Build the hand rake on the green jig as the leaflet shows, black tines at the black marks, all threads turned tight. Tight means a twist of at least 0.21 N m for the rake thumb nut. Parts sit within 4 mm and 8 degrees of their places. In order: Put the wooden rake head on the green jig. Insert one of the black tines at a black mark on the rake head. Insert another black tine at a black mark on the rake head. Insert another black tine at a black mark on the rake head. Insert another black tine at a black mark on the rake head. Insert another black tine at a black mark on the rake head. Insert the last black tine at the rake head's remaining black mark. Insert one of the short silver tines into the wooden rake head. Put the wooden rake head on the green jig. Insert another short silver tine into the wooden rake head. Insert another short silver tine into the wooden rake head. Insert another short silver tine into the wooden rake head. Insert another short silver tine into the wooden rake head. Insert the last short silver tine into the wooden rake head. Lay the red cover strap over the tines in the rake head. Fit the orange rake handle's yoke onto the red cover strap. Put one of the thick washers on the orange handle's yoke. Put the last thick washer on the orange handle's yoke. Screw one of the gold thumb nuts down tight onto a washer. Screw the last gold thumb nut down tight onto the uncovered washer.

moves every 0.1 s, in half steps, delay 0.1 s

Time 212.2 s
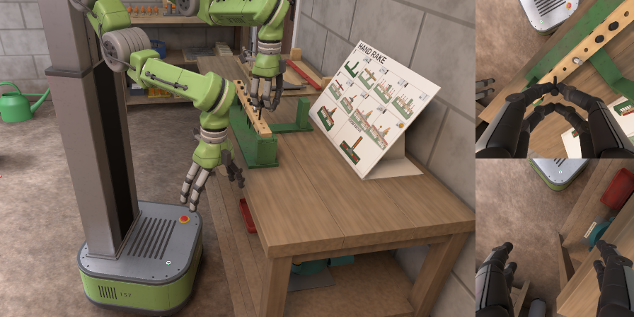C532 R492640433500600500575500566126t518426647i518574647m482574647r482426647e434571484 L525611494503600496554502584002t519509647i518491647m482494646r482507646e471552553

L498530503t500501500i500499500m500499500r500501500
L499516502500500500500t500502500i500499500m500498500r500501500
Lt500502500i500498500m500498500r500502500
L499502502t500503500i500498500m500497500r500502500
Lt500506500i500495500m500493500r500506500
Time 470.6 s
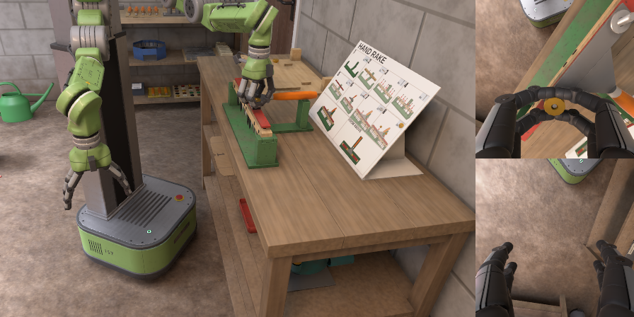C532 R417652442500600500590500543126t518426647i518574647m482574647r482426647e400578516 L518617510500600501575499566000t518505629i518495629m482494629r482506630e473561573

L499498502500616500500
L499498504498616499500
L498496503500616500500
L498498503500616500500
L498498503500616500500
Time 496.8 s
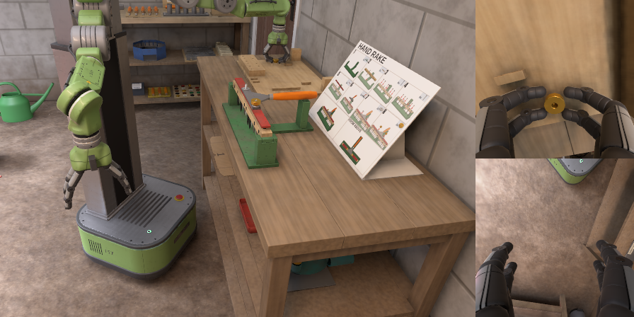C532 R417652442500600500590500543126t518426647i518574647m482574647r482426647e400578516 L551646700500600500400500507022t518518631i518481630m482482631r482518631e486570661

Lt500497500i500505500m500505500r500495500
Lt500497500i500505500m500505500r500495500
Lt500497500i500505500m500505500r500495500
Lt500496500i500505500m500505500r500495500
Lt500496500i500505500m500503500r500499500
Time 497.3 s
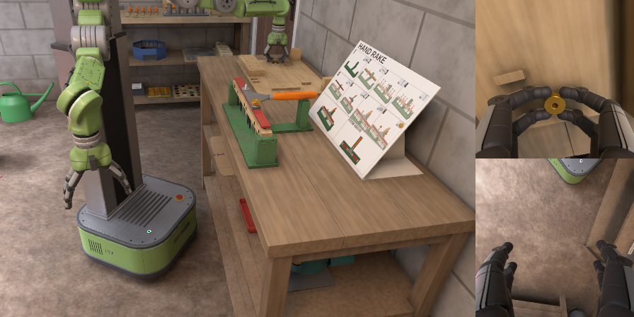C532 R417652442500600500590500543126t518426647i518574647m482574647r482426647e400578516 L551646700500600500400501507009t518513631i518488630m482489631r482511631e486570661

Lt500499499i500502499m500503498r500497498
Lt500498497i500506496m500506496r500494496
L498498499
L498488499t500497497
L498474499m500503498
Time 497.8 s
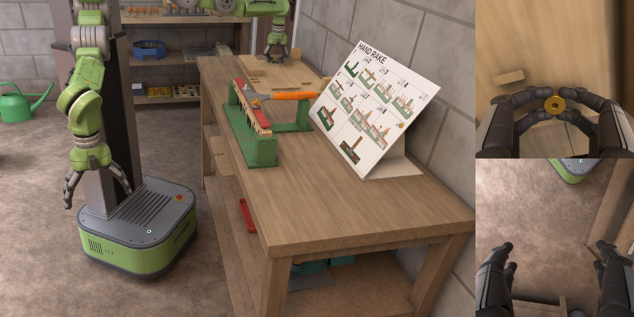C532 R417652442500600500590500543126t518426647i518574647m482574647r482426647e400578516 L551647700500600500400500507005t518512630i518491630m482493630r482508629e486570661

L497458500
L497444500m500503498
L496430495t500497499i500505497m500504498r500496498
L494424488t500496498i500506496m500506496r500494496
L490434470499496502500
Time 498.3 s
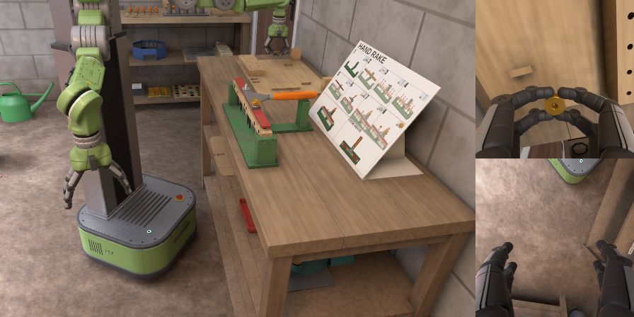C532 R417652442500600500590500543126t518426647i518574647m482574647r482426647e400578516 L551635700501600500400501507004t518511629i518491629m482493629r482507629e484567660

L485454449499490502500
L476470424499486502500e468510455
L470478404500482500500
L467482392500480500500t500496499i500507498m500507497r500492497
L467484389499480502500
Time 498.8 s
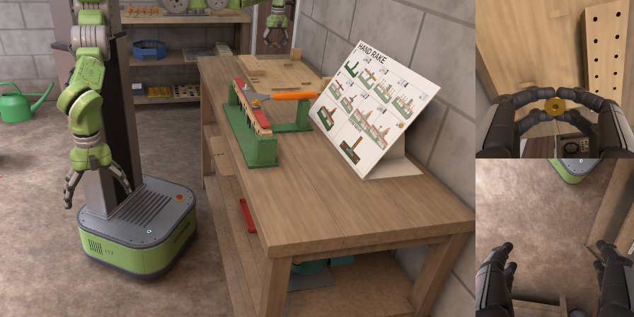C532 R417652442500600500590500543126t518426647i518574647m482574647r482426647e400578516 L547624685501600500400501497000t519509628i518493628m482494628r482507628e477566651

L467484389499480502500
L468484391499478502500t500496498i500507497m500508497r500491496
L468484391497478500500
L468484391496480502500
L467484389496480502500
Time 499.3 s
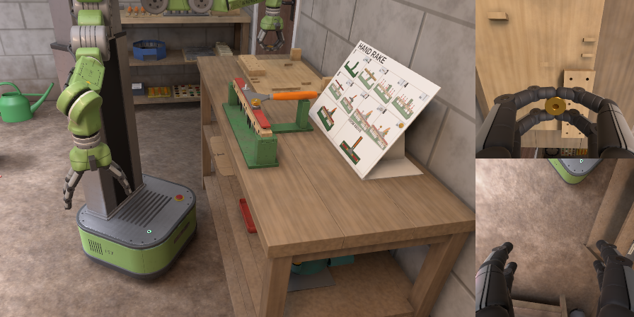C532 R417652442500600500590500543126t518426647i518574647m482574647r482426647e400578516 L539620657501600501402501479000t519508629i518494629m482494630r482506630e464566637

L468484391499480502500
L467484389499480502500
L468484391499480502500
L468484391497478500500
L467484392497478500500
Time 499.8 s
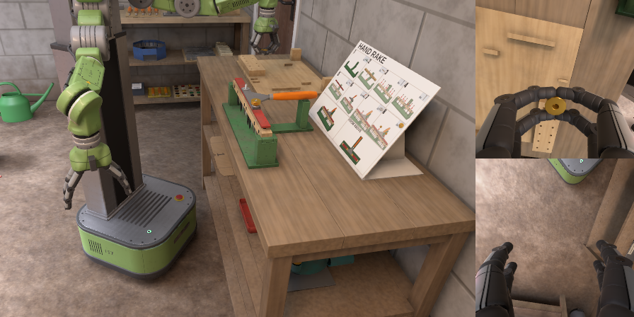C532 R417652442500600500590500543126t518426647i518574647m482574647r482426647e400578516 L531615629501600501407501462000t519508629i518494629m482494630r482506630e455569629

L465484391499480502500
L467484389499480502500
L468484391497480500500
L468486391497478500500
L467486392499478502500
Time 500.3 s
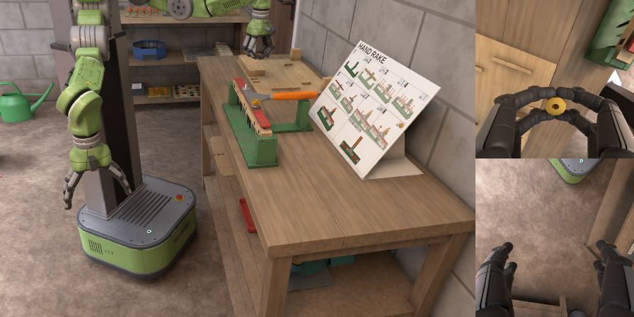C532 R417652442500600500590500543126t518426647i518574647m482574647r482426647e400578516 L523611601501600501416501446000t519508629i518494629m482494630r482506630e452570623

L467488392499480502500
L467490392497480500500
L465492391497480500500
L467496392497480500500
L469498393497480500500
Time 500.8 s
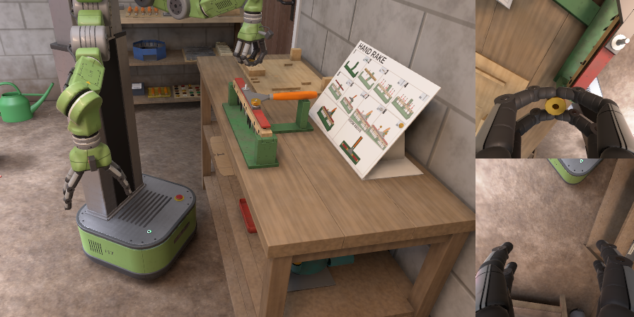C532 R417652442500600500590500543126t518426647i518574647m482574647r482426647e400578516 L514609572500600501428501431000t519508629i518494629m482494630r482506630e454567615

L470498399498480499500
L472500408498482499500
L479504433498488499500
L486510458497492500500
L493514483
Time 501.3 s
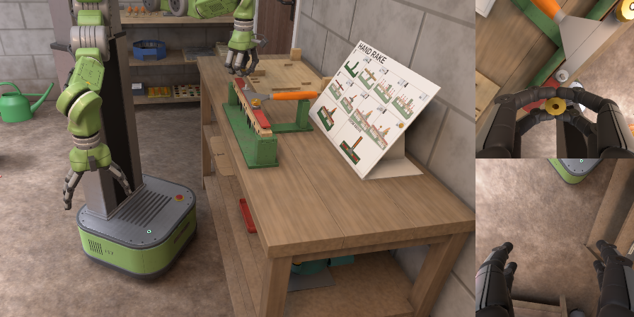C532 R417652442500600500590500543126t518426647i518574647m482574647r482426647e400578516 L507609547500600501439501420000t519508629i518494629m482494630r482506630e457563603

L496516495
L499510502
hold
hold
hold
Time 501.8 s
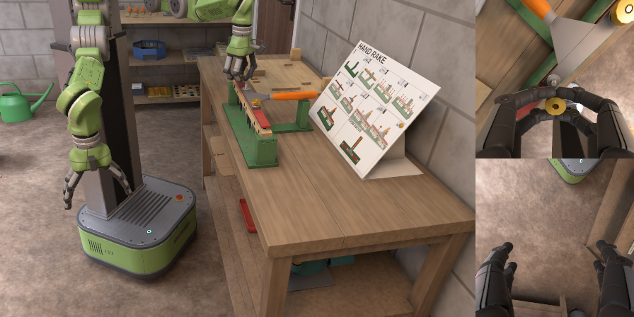C532 R417652442500600500590500543126t518426647i518574647m482574647r482426647e400578516 L506612544500600500441500419000t519508629i518494629m482494630r482506630e457564602

hold
hold
L500500507
hold
hold
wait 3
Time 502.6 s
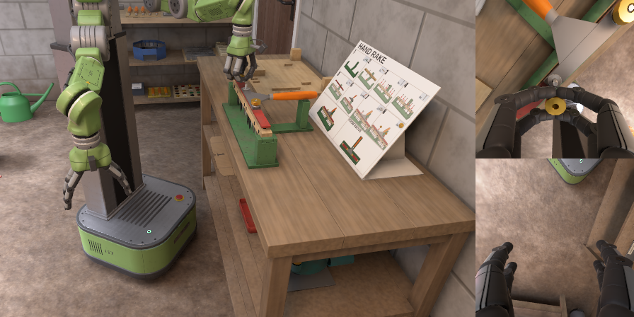C532 R417652442500600500590500543126t518426647i518574647m482574647r482426647e400578516 L507612545500600500441500419000t519508629i518494629m482494630r482506630e457564602

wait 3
L508498496
L517498490
L521500488
L520502490
L514504495
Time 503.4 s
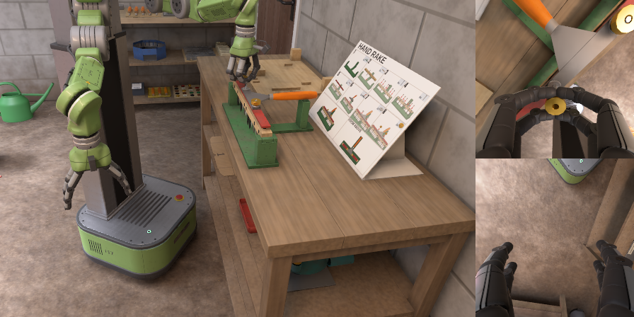C532 R417652442500600500590500543126t518426647i518574647m482574647r482426647e400578516 L510612543500600500441500419000t519508629i518494629m482494630r482506630e459564600

L507504497
L502502501
hold
hold
hold
hold
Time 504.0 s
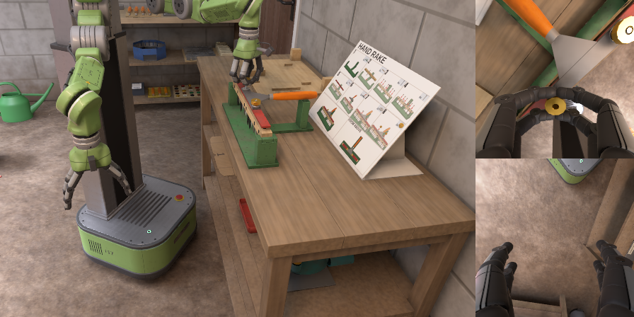C532 R417652442500600500590500543126t518426647i518574647m482574647r482426647e400578516 L512613542500600500441500419000t519508629i518494629m482494630r482506630e461564598

L499504502
L499508502
L498510503
L498510503
L499510502
L500508500
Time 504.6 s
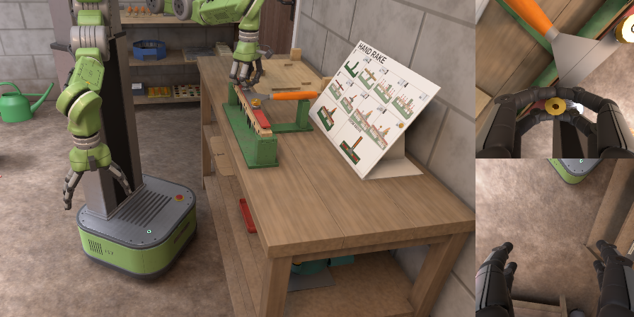C532 R417652442500600500590500543126t518426647i518574647m482574647r482426647e400578516 L512615542500600500441500419000t519508629i518494629m482494630r482506630e461565599

L499504502
Lt500495498i500507496m500509495r500491495
hold
hold
L499500502500522500500t500494497i500510495m500511494r500488494
L499500502500548500500t500494496i500511494m500512493r500488493
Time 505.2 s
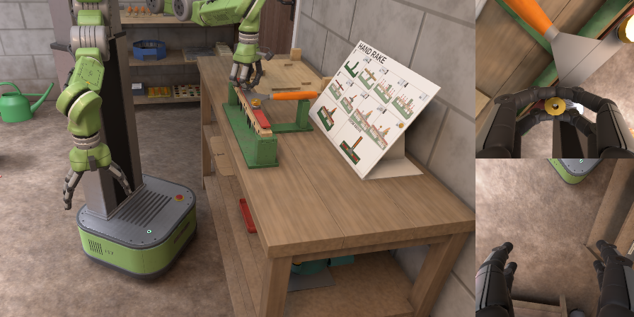C532 R417652442500600500590500543126t518426647i518574647m482574647r482426647e400578516 L512616542500600500441500419000t519507629i518494629m482494630r482506630e461566599

L499500502500576500500r500487493
L499502502500598500500
L499502502500608500500
L499500502500610500500
L499500502500610500500
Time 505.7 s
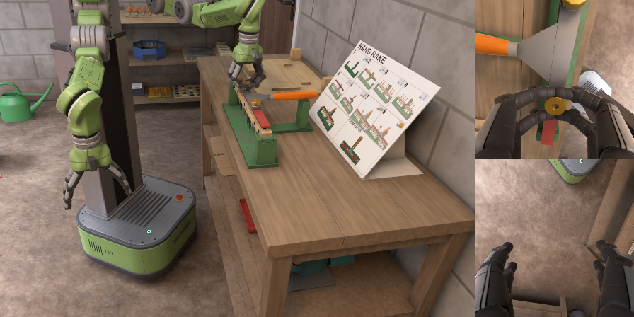C532 R417652442500600500590500543126t518426647i518574647m482574647r482426647e400578516 L512616541500600500403500476000t519507629i518494629m482495630r482506630e461568598

L498502503500610500500
L498502503500612500500
L498500503500612500500
L498500503500610500500
L498502503500610500500
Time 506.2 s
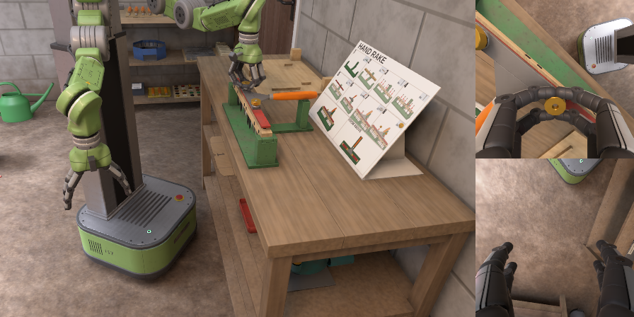C532 R417652442500600500590500543126t518426647i518574647m482574647r482426647e400578516 L512616541500600500427500568000t519507629i518494629m482494630r482506630e462572597

L498500503500610500500
L498500503500610500500
L498502503500612500500e504506498
L499502504500612500500
Re501500498 L499502504502610501500e503496500
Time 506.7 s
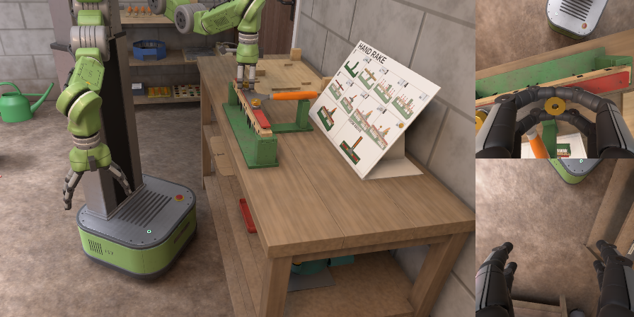C532 R417652442500600500590500543126t518426647i518574647m482574647r482426647e400578516 L512617541500600500517500599000t519507629i518494629m482495630r482506630e462576597

L499500504502610501500
Re501502498 L499500504500610500500e500498500
L499502504500610500500
L499500504500610500500
L500500503500610500500
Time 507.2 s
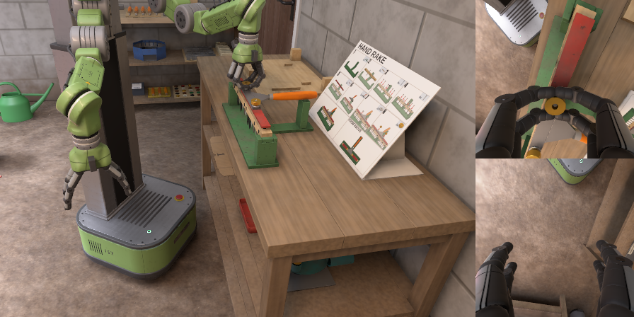C532 R417652442500600500590500543126t518426647i518574647m482574647r482426647e400578516 L511617541500600500591500540000t519507629i518494629m482494630r482506630e462576597

L500502503500610500500
L500500503500610500500
L500500503500612500500
L500502503500612500500
L500500503500610500500
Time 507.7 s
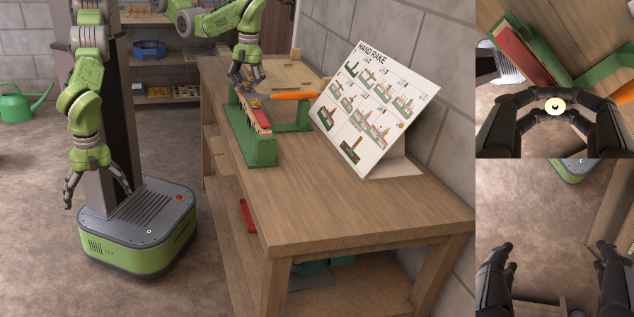C532 R417652442500600500590500543126t518426647i518574647m482574647r482426647e400578516 L511617541500600500584500446000t519507629i518494629m482494630r482506630e463580596

L500502503500606500500
L500502503500588500500t500497498i500506496m500507495r500492495
L499500502500562500500t500503501i500498500m500498499r500501499
L499500502500514500500t500507501i500492501m500492500r500508500
L499500502500466500500t500508502i500491501m500491501r500509501
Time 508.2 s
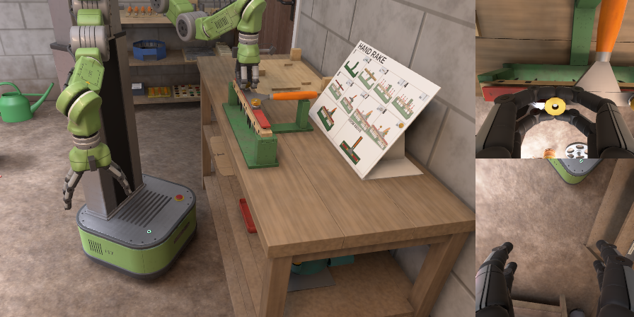C532 R417652442500600500590500543126t518426647i518574647m482574647r482426647e400578516 L511617542500600500517500401000t519507629i518494629m482494629r482507630e464582595

L500500503500422500500t499507501i500491501m500491501r500509501
L499498502500398500500i500494501m500494502r500506501
L498496503500386500500t500501500i500498500m500498500r500501500
L498498503500384500500t500499500i500501500m500501500r500499500
L500498503500384500500r500498500
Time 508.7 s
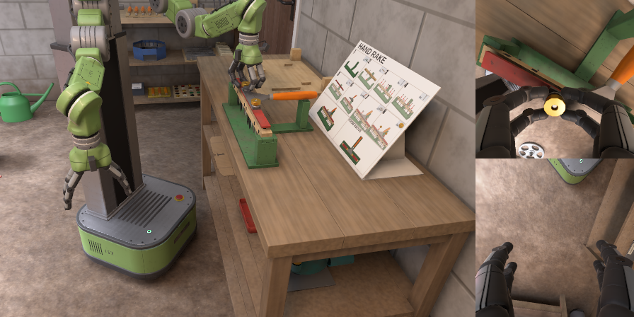C532 R417652442500600500590500543126t518426647i518574647m482574647r482426647e400578516 L511617541499600500574501432016t518516631i518484631m482484631r482516631e463579596

L500498503500384500500
L499498502500384500500
L499498502500386500500
L499498502500386500500
L498498503500384500500
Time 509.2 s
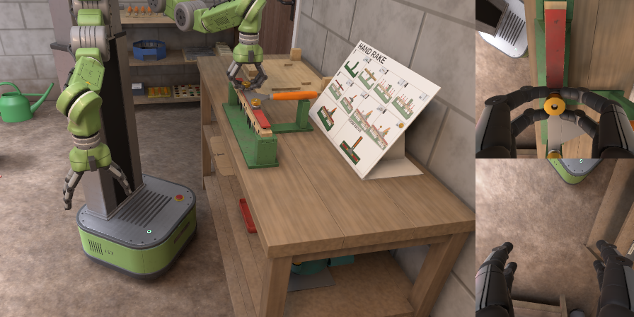C532 R417652442500600500590500543126t518426647i518574647m482574647r482426647e400578516 L512617541499600500596501529014t518515631i518485630m482485630r482515631e462573597

L498498503500384500500
L499498504500386500500
L500498503500386500500
L499498502500384500500
L499498502500384500500
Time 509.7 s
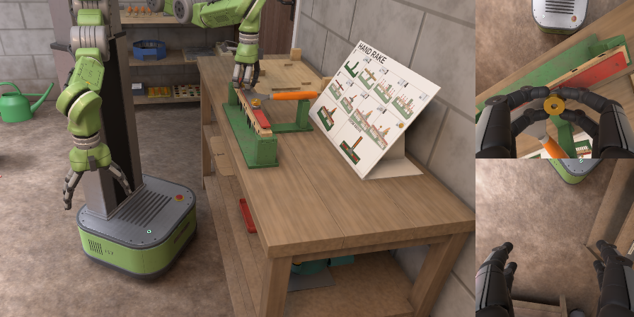C532 R417652442500600500590500543126t518426647i518574647m482574647r482426647e400578516 L512617541500600500524500597014t518515631i518485630m482485630r482515631e461567598

L499498502500384500500
L499498504500384500500
L499498504500384500500e500496500
L499498502500386500500
L499498502500386500500
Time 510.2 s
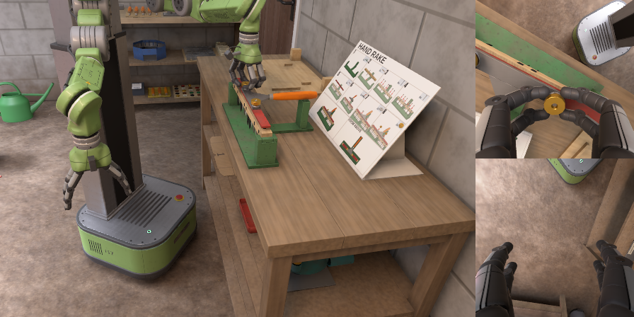C532 R417652442500600500590500543126t518426647i518574647m482574647r482426647e400578516 L512617542500600500428500570014t518515631i518485630m482485630r482515631e461562599

L499496502498384499500
L498500503500384500500
L498498503500384500500
L500498503501386498500
L499498502500386500500
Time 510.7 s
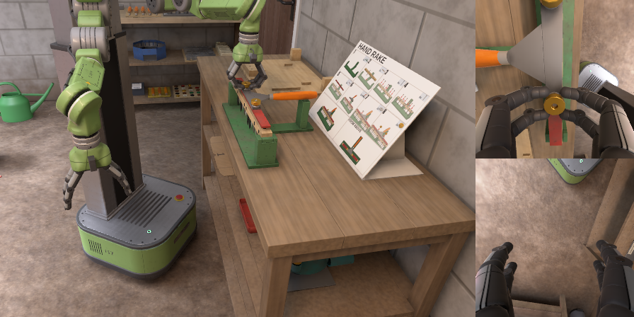C532 R417652442500600500590500543126t518426647i518574647m482574647r482426647e400578516 L511616541500600500403500474014t518515631i518485630m482485630r482515631e460557599

L499498502500388500500t500498500i500502500m500502500r500497500
L499498502500406500500t500496500i500505500m500505500r500495500
L499498504500432500500t500496500r500495500
L499498504500464500500t500496500i500505500m500505500r500495500
Lt500496500i500505500m500505500r500495500
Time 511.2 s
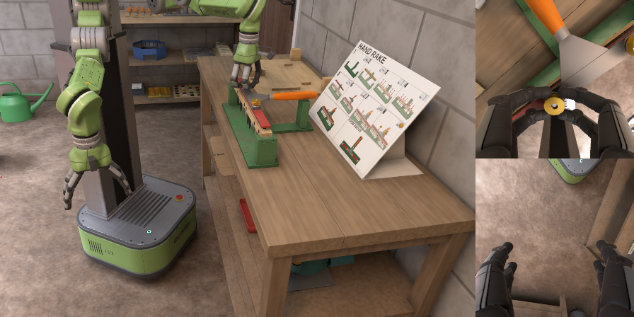C532 R417652442500600500590500543126t518426647i518574647m482574647r482426647e400578516 L512616541500600500458500409007t518511631i518488630m482489630r482511631e460553599

Lt500501500i500505500m500502500r500494499
Li500505500m500499500r500494499e498550499
L499500502t500498498i500503498m500503498r500496497
Lt500494497i500507495m500508496r500493495
L499500502498504499500t500491495i500511492m500513493r500489492
L499498502498522499500m500512493r500489493
